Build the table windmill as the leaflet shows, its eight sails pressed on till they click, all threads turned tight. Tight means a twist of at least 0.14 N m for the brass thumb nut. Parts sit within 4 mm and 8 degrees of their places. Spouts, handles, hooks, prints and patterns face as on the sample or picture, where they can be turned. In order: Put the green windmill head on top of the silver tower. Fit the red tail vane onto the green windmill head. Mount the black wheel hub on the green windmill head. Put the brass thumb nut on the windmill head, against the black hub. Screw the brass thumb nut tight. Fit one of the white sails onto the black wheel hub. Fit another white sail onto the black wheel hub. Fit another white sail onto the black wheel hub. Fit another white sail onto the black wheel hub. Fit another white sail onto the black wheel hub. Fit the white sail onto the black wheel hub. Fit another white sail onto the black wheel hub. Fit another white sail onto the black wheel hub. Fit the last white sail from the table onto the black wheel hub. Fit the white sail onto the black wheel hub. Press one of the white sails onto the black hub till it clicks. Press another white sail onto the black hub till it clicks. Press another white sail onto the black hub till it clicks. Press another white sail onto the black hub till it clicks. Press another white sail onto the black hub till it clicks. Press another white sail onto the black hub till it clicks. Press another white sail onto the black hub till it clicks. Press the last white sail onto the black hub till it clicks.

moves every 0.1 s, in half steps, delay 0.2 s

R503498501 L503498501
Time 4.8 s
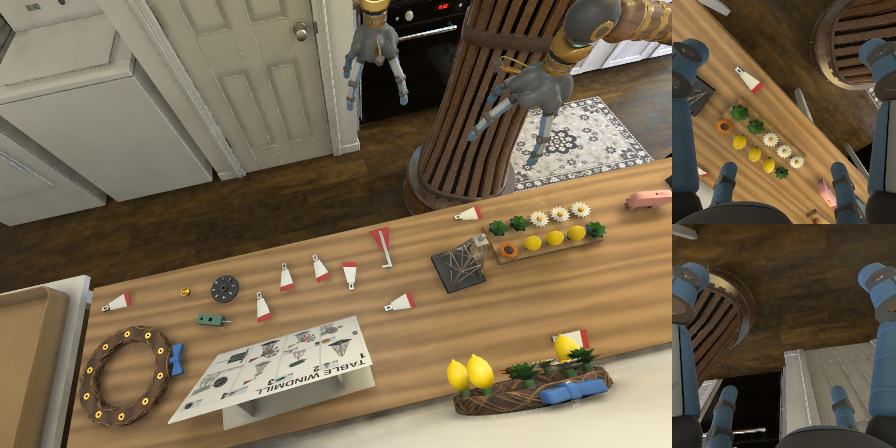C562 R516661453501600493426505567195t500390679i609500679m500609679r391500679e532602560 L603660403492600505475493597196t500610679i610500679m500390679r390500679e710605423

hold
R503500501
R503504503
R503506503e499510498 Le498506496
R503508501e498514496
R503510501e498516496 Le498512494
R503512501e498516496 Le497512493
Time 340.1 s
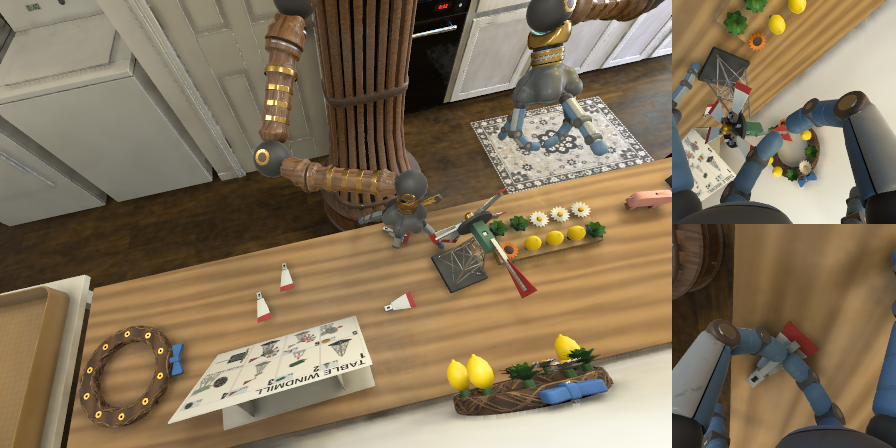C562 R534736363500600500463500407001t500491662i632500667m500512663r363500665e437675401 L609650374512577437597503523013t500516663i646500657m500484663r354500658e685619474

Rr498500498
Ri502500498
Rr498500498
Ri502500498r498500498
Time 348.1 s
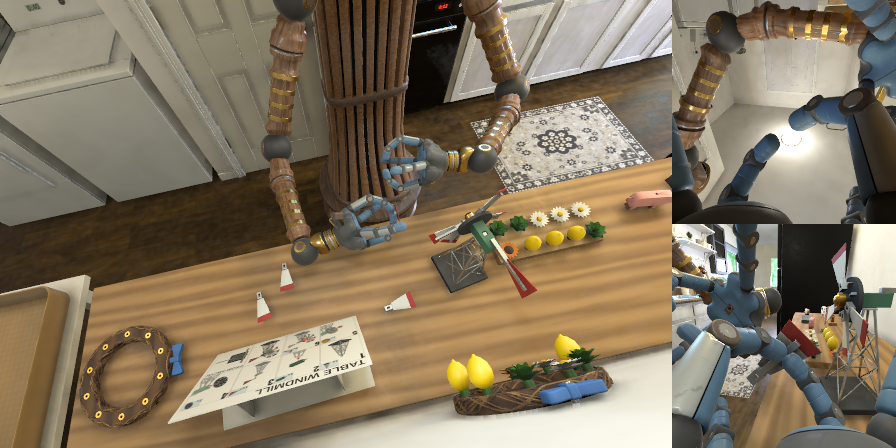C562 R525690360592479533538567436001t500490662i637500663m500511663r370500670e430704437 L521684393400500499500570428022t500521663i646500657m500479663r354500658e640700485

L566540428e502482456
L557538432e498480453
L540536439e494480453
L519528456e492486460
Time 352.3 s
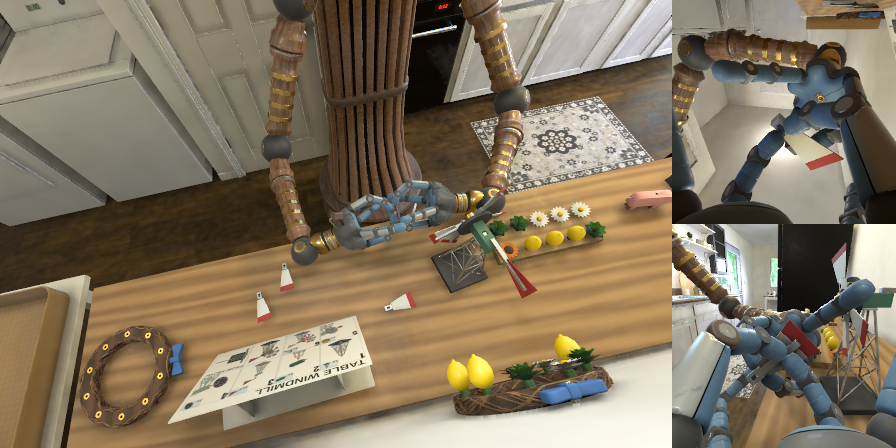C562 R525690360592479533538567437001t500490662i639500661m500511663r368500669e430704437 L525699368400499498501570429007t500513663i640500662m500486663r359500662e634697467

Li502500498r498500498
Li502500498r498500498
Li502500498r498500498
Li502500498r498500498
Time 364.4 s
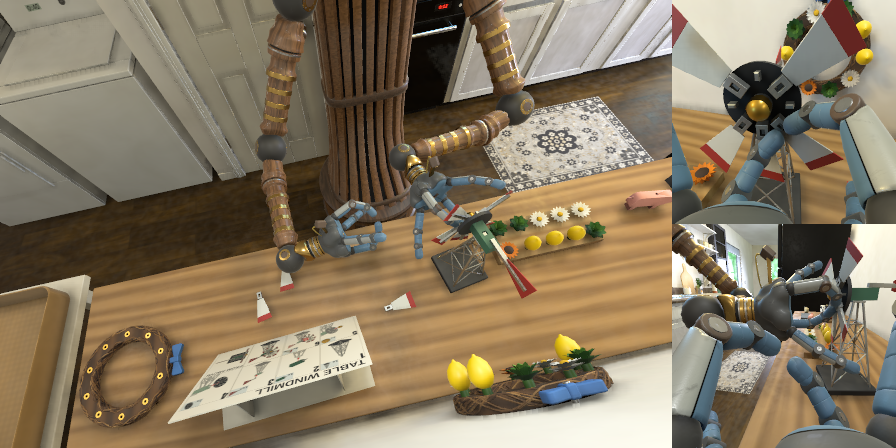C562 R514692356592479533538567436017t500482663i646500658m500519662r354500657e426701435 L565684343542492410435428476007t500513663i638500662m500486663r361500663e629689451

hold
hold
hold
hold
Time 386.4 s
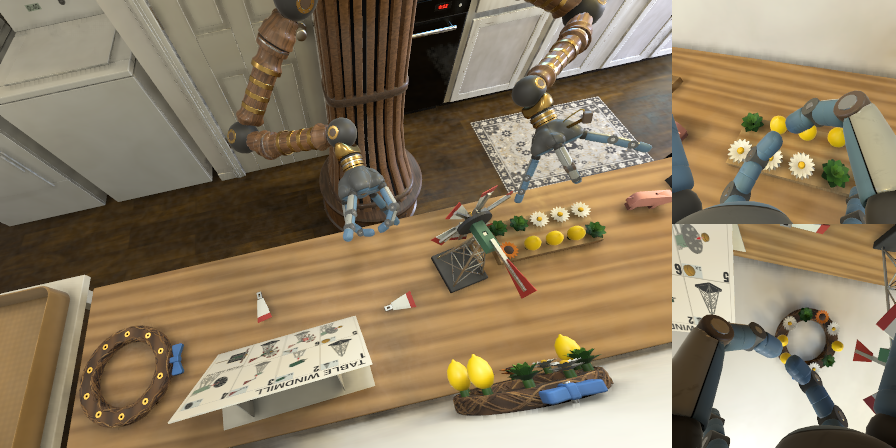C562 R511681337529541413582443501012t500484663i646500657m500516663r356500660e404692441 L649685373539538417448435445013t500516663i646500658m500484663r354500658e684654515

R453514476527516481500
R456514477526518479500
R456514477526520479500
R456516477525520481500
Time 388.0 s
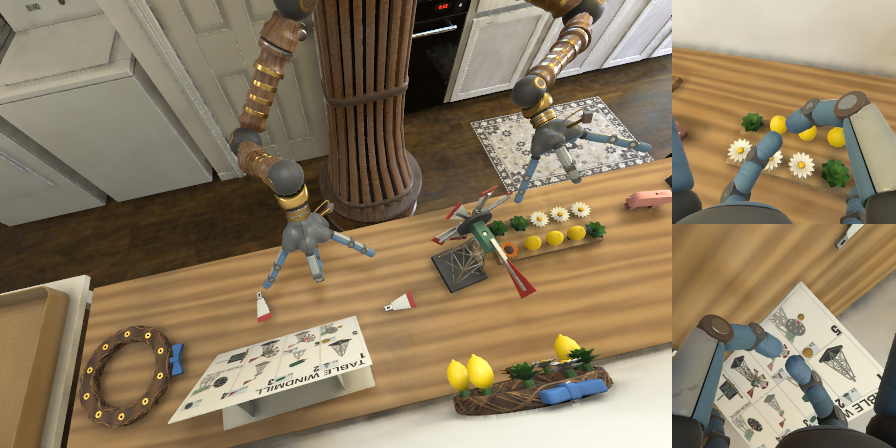C562 R471697317518584448515445418012t500484663i646500657m500516663r357500660e408689431 L649685373539538417448435445013t500516663i646500658m500484663r354500658e684654515

R450514483522530491500e501478471
R451514485521530494500e502480473
R452514487522530495500e502478473
R452514489522530495500e504478473
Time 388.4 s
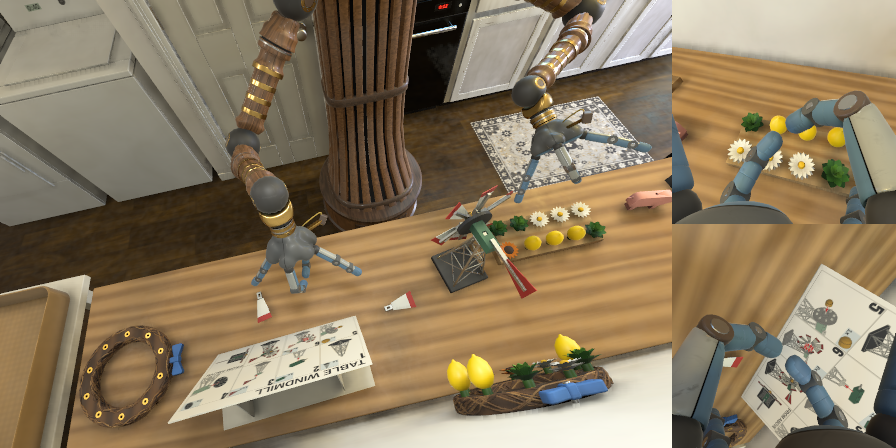C562 R461701314514591460492461408012t500484663i646500657m500516663r357500660e408684425 L649685373539538417448435445013t500516663i646500658m500484663r354500658e684654515

R451514492520532496500e503478475
R449512492518532497500
R448512495519532499500
R450514499520532501500
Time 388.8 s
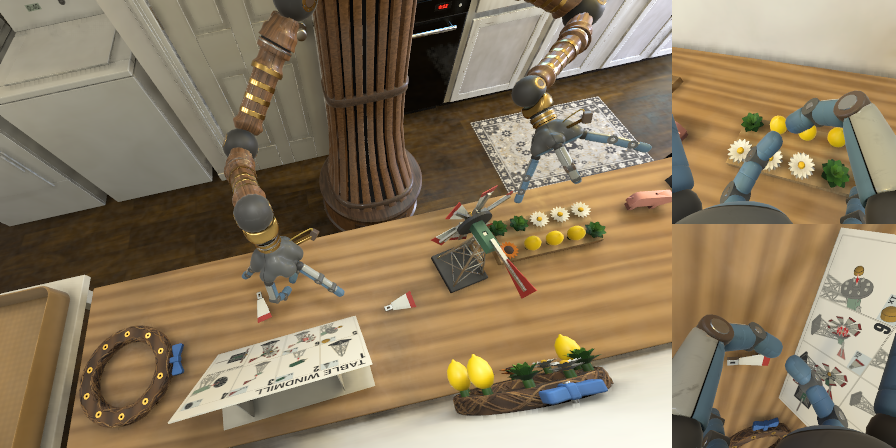C562 R450705311509596472469476408012t500484663i646500657m500516663r357500660e409680420 L649685373539538417448435445013t500516663i646500658m500484663r354500658e684654515

R451512501520532501500
R449510501518532501500
R444514505518532501500
R438520506519532503500
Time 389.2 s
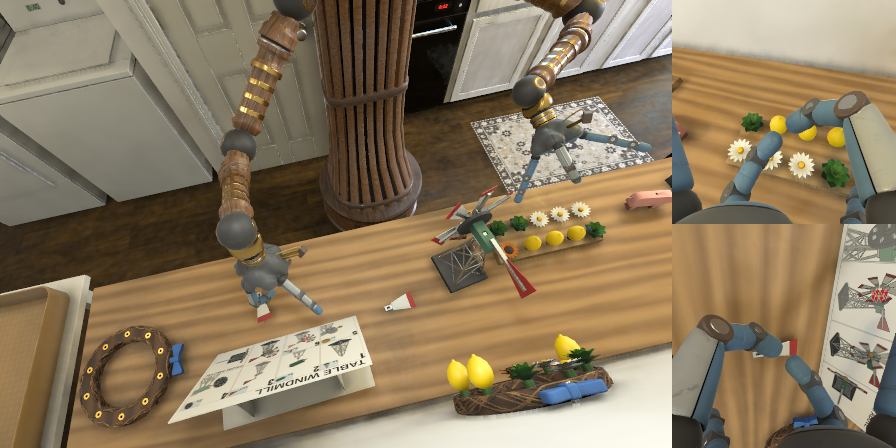C562 R439708311505599485447490416012t500484663i646500657m500516663r356500660e409676416 L649685373539538417448435445013t500516663i646500658m500484663r354500658e684654515

R432528508517530504500e493480488
R437542508512522504500e490488497
R445548507506514504500
R469538504
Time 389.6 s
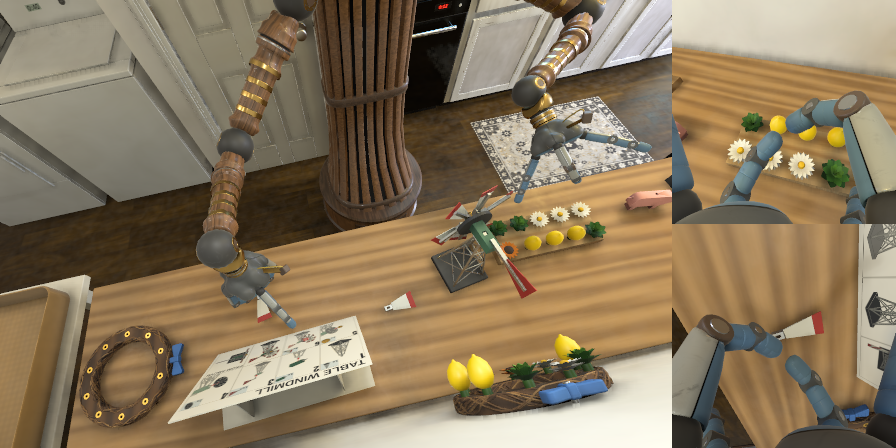C562 R425714312501600498429499430012t500484663i646500657m500516663r356500660e409672413 L649685373539538417448435445013t500516663i646500658m500484663r354500658e684654515

R488524503
R497510503
hold
R501498502500500500500
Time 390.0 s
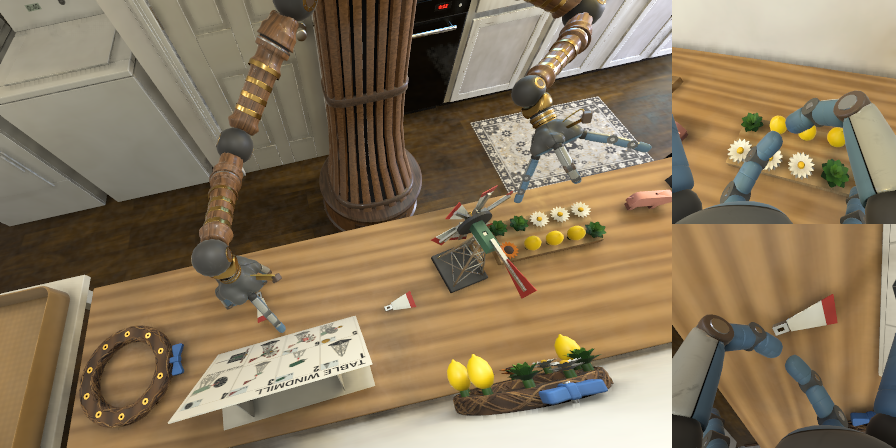C562 R419722313500600500426500433012t500484663i646500657m500516663r357500660e408673414 L649685373539538417448435445013t500516663i646500658m500484663r354500658e684654515

hold
hold
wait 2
R501498502
hold
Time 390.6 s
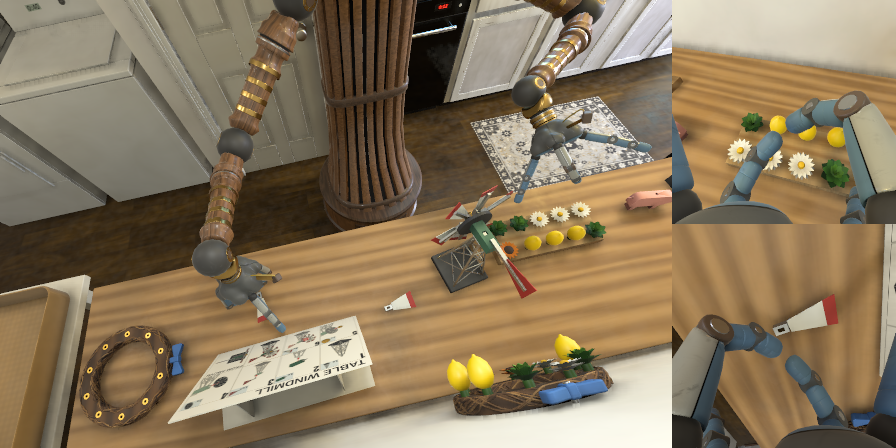C562 R419722313500600500426500433012t500484663i646500657m500516663r357500660e408673415 L649685373539538417448435445013t500516663i646500658m500484663r354500658e684654515

R501498502
hold
R501498502
Rt500499500m500502500
R501508502t500496500m500505500
R502524504t500496500
R502544504500498500500
R501556502
R499548503
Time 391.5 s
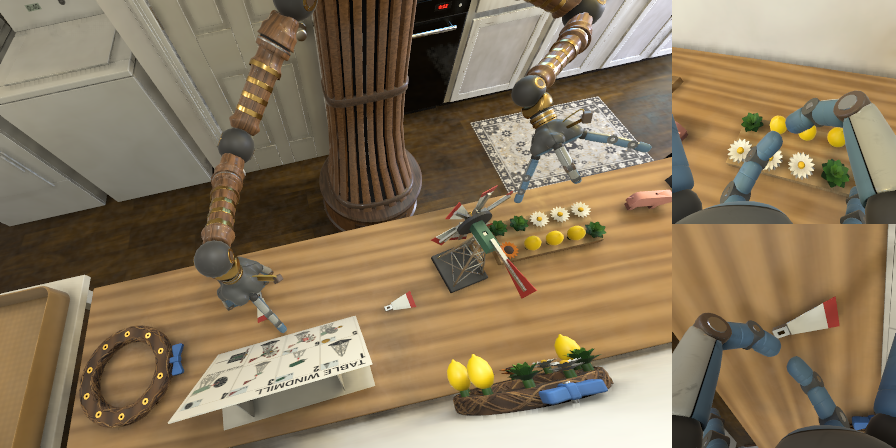C562 R420724313500600500426500433019t500481663i646500657m500520662r357500660e409674415 L649685373539538417448435445013t500516663i646500658m500484663r354500658e684654515

R499532503
R501514502
hold
hold
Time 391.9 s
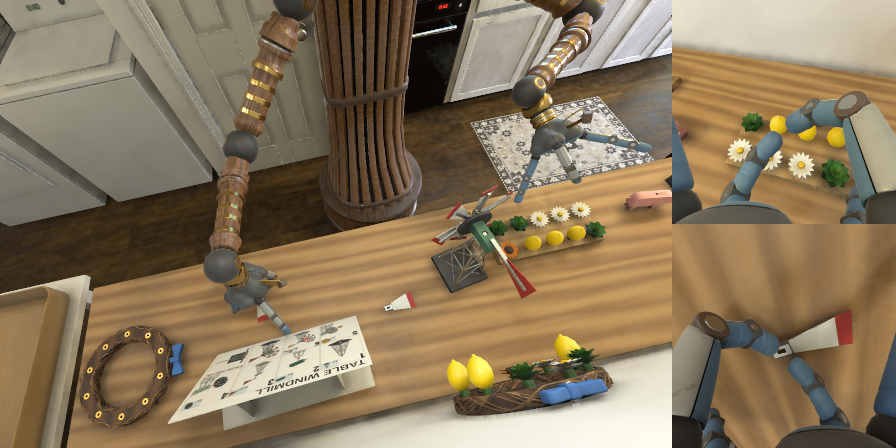C562 R420735313500600500427500432021t500480663i646500657m500521663r357500660e411678416 L649685373539539417448435445013t500516663i646500658m500484663r354500658e684654515

hold
Rt500501500m500499500r498500498
Rt500505500m500495500
hold
Rt500505500m500495500r497500497
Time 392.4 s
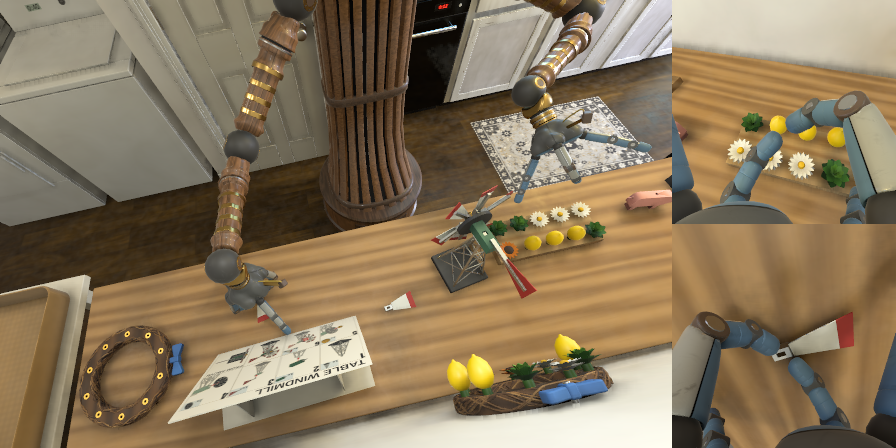C562 R420735313500600500427500432020t500480663i646500657m500521663r357500660e411678417 L649685373539538417448435445013t500516663i646500658m500484663r354500658e684654515

Rt500505500m500495500
Rt500505500m500499500
Rt500500499m500499499
Rt500501498i498500502m500496497r497500497
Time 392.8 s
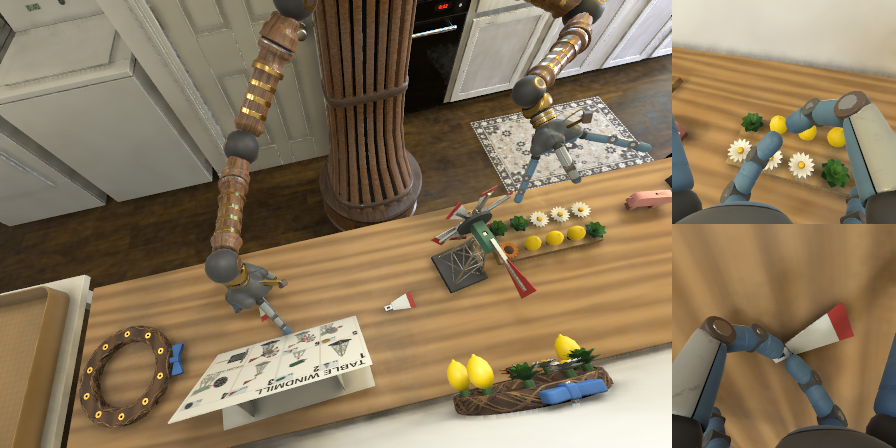C562 R420735313500600500427500432008t500487663i646500657m500515663r358500661e411678417 L649685373539538417448435445013t500516663i646500658m500484663r354500658e684654515

Rt500502497i493500506m500493495r501500501
Rt500505497m500491495r505500504
Ri492500506m500492495r507500506
Ri492500506r508500506
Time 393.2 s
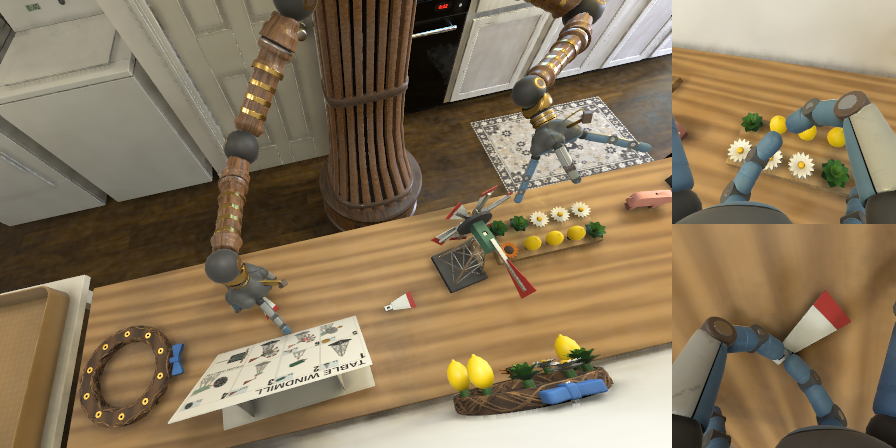C562 R420735313500600500427500432007t500487662i642500661m500514662r360500663e411678417 L649685373539538417448435445013t500516663i646500658m500484663r354500658e684654515

Ri492500506r507500505
Ri492500505
Ri492500505r501500501
Ri502500498r498500499
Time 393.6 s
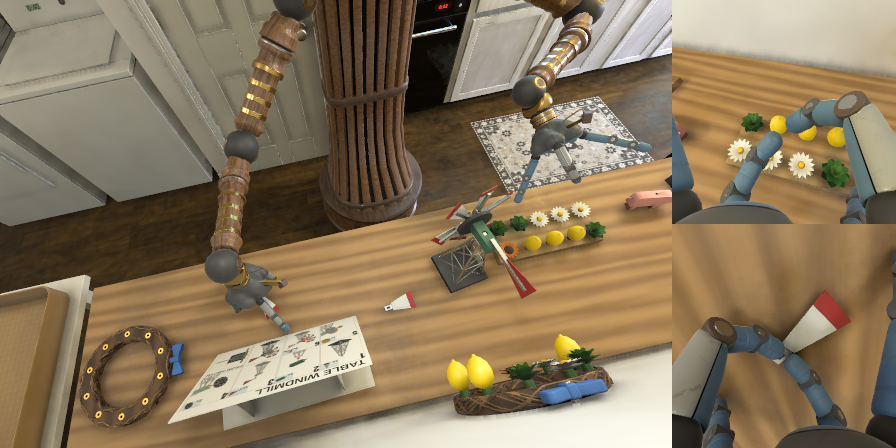C562 R420735313500600500427500432007t500487663i633500668m500514663r370500671e411678417 L649685373539538417448435445013t500516663i646500658m500484663r354500658e684654515

Ri502500498
Rr498500499
Ri502500498
hold
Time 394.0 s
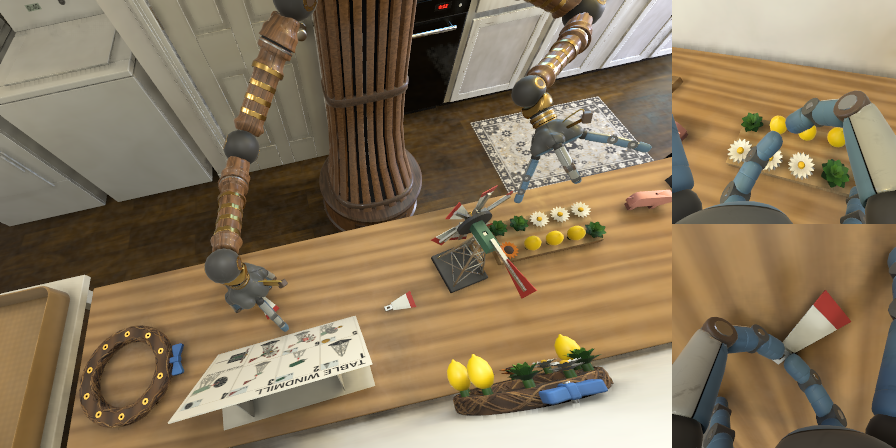C562 R420735313500600500427500432007t500487663i631500668m500514663r371500671e411678417 L649685373539538417448435445013t500516663i646500658m500484663r354500658e684654515

Rr498500499
Ri502500498
Rr498500499
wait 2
R501488502
